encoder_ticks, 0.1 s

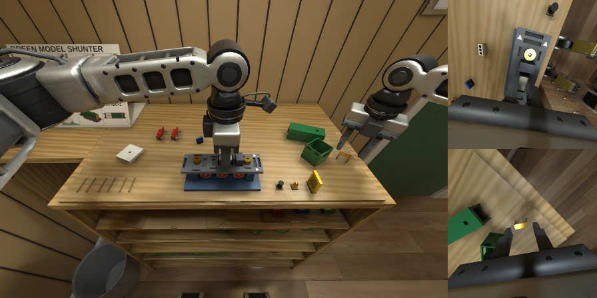R joints 94 65 -95 94 91 -88 -116, 455 -361 60, 0 0 -100, -57 -82 0, 43. L joints 92 15 -86 99 92 -95 -5, 389 -4 95, 0 0 -100, -100 -1 0, 17. Torso joints 398. Base. Head 0 45. Camera 121 0 393, 71 0 -71, 0 -100 0
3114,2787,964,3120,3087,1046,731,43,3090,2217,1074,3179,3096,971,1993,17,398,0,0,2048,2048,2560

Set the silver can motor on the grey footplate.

3114,2786,963,3120,3087,1047,731,43,3089,2217,1074,3179,3096,970,1994,40,398,0,0,2048,2048,2560
